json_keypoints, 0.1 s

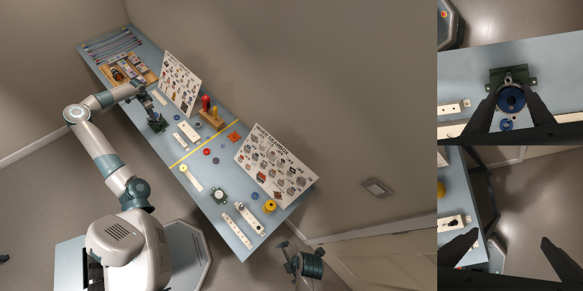R 602 -239 163, 0 0 -100, 0 -100 0, 128. L 198 808 118, 0 0 -100, -34 94 0, 53. Base. Camera 342 -123 1173, 16 46 -87, 94 -34 -1
{"right": {"points": [601.7, -239.2, 282.7, 602.3, -165.0, 162.9, 602.0, -313.0, 162.6]}, "left": {"points": [198.0, 808.2, 238.0, 185.1, 842.7, 118.0, 210.2, 773.8, 117.9]}, "base": [0.0, 0.0, 0.000]}

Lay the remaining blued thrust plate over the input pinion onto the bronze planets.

{"right": {"points": [601.8, -239.0, 282.7, 602.4, -164.7, 162.9, 602.1, -312.7, 162.6]}, "left": {"points": [198.3, 808.8, 236.6, 182.7, 850.3, 116.6, 213.0, 766.9, 116.6]}, "base": [0.0, -0.1, -0.001]}
